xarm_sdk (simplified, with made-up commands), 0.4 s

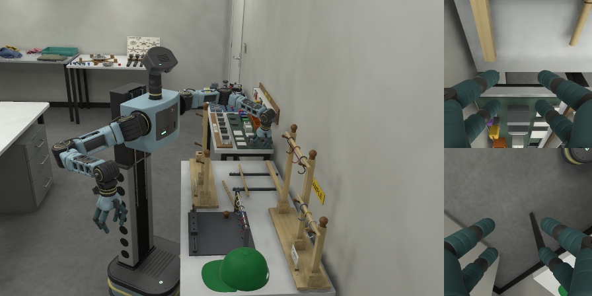R 222 -566 197, 1 -1 -100, 24 97 -1, 46, tips 19 -31 131, 19 31 131, -19 31 131, -19 -31 131. L 450 492 163, -18 30 -94, -87 -50 1, 39, tips 19 28 130, 19 -27 131, -19 -27 131, -19 28 131. Base. Camera 1042 -1471 1060, -36 84 -42, 91 41 5
right.set_servo_cartesian([222.1, -566.0, 196.7, -179.5, 0.5, 166.3])
right.set_gripper_position(352)
right.move_thumb(18.6, -31.3, 130.8)
right.move_index(18.6, 31.2, 131.1)
right.move_middle(-18.6, 31.4, 130.8)
right.move_ring(-18.6, -31.2, 131.2)
left.set_servo_cartesian([449.7, 491.8, 162.7, 179.5, 20.3, -60.2])
left.set_gripper_position(293)
left.move_thumb(18.7, 27.7, 130.4)
left.move_index(18.6, -27.0, 130.6)
left.move_middle(-18.6, -27.5, 130.8)
left.move_ring(-18.6, 27.5, 130.9)
base.move(0.0, 0.0, 0.0)

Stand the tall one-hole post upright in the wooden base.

right.set_servo_cartesian([222.2, -566.1, 196.5, -179.5, 0.5, 166.3])
right.set_gripper_position(353)
right.move_thumb(18.6, -31.5, 130.8)
right.move_index(18.6, 31.0, 131.3)
right.move_middle(-18.6, 31.7, 130.9)
right.move_ring(-18.6, -31.3, 131.2)
left.set_servo_cartesian([537.3, 443.2, 102.9, 180.0, 20.1, -60.2])
left.set_gripper_position(294)
left.move_index(18.6, -26.9, 130.5)
left.move_middle(-18.6, -28.0, 130.5)
left.move_ring(-18.6, 27.4, 130.7)
base.move(-0.3, -0.1, 0.0)
